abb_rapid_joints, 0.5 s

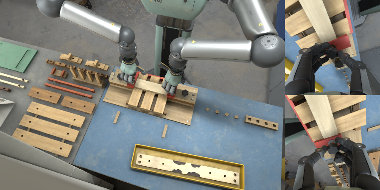R joints 101 29 -116 130 -68 -5 -158, 369 -121 110, -1 0 -100, 97 -25 -1, 28, tips 0 -22 145, 23 16 146, 0 23 147, -23 15 146. L joints 99 25 -113 128 -70 -5 163, 370 96 110, 0 1 -100, -89 46 0, 28, tips 0 22 145, 23 -17 145, 0 -24 147, -23 -17 146. Torso joints 838. Base. Camera 898 125 1064, -42 -15 -90, -29 96 -3
T_ROB_R: MoveAbsJ [101.1,29.4,-115.7,129.5,-68.1,-4.8,-158.3], vmax, fine, tool0;
T_ROB_R: g_MoveTo 28.2;
T_ROB_R: Set_thumb [0.0,-22.5,144.6];
T_ROB_R: Set_index [23.0,15.8,145.7];
T_ROB_R: Set_middle [0.0,23.5,147.4];
T_ROB_R: Set_ring [-23.0,14.5,145.6];
T_ROB_L: MoveAbsJ [99.2,24.8,-113.0,127.6,-70.2,-5.1,162.8], vmax, fine, tool0;
T_ROB_L: g_MoveTo 28.4;
T_ROB_L: Set_thumb [0.0,21.8,144.7];
T_ROB_L: Set_index [23.0,-16.5,145.4];
T_ROB_L: Set_middle [0.0,-24.3,147.2];
T_ROB_L: Set_ring [-23.0,-17.2,145.6];
Set_torso [837.7];
Set_base [0.0,0.0,0.0];

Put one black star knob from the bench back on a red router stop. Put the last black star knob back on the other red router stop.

T_ROB_R: MoveAbsJ [100.5,29.2,-116.0,129.1,-67.9,-5.4,-158.6], vmax, fine, tool0;
T_ROB_R: g_MoveTo 13.4;
T_ROB_R: Set_thumb [0.0,-16.3,143.0];
T_ROB_R: Set_index [23.0,15.7,145.7];
T_ROB_R: Set_middle [0.0,11.5,144.4];
T_ROB_R: Set_ring [-23.0,14.4,145.7];
T_ROB_L: MoveAbsJ [98.8,24.6,-113.3,127.4,-70.0,-5.6,162.7], vmax, fine, tool0;
T_ROB_L: g_MoveTo 13.5;
T_ROB_L: Set_thumb [0.0,15.6,142.2];
T_ROB_L: Set_index [23.0,-16.9,145.5];
T_ROB_L: Set_middle [0.0,-13.5,144.3];
T_ROB_L: Set_ring [-23.0,-17.6,145.7];
Set_base [0.1,0.1,0.0];
